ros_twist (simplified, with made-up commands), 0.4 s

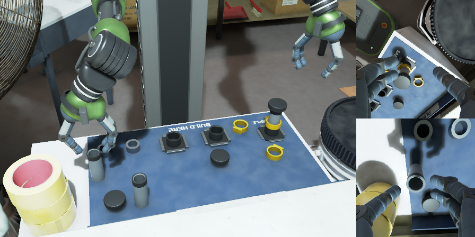R 500 -315 113, 0 0 -100, -2 100 0, 43, tips 0 -31 145, 12 29 147, -12 30 147. L 417 264 199, 0 -1 -100, 86 52 0, 52, tips 0 35 146, 12 -34 147, -12 -34 147. Base. Camera 1112 -255 663, -76 17 -63, 22 98 0

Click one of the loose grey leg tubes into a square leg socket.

right_twist: {linear: {x: 0.001, y: 0.000, z: -0.084}, angular: {x: 0.00, y: 0.00, z: 0.00}}
right_gripper: {position: 0.032}
right_thumb: {thumb_x: 0.000, thumb_y: 0.014, thumb_z: 0.000}
right_index: {index_x: 0.000, index_y: -0.018, index_z: 0.000}
right_middle: {middle_x: 0.000, middle_y: -0.018, middle_z: 0.000}
left_twist: {linear: {x: 0.000, y: 0.000, z: 0.000}, angular: {x: 0.00, y: 0.00, z: 0.00}}
left_gripper: {position: 0.052}
left_thumb: {thumb_x: 0.000, thumb_y: 0.000, thumb_z: 0.000}
left_index: {index_x: 0.000, index_y: 0.000, index_z: 0.000}
left_middle: {middle_x: 0.000, middle_y: 0.000, middle_z: 0.000}
cmd_vel: {linear: {x: 0.000, y: 0.000}, angular: {z: 0.000}}
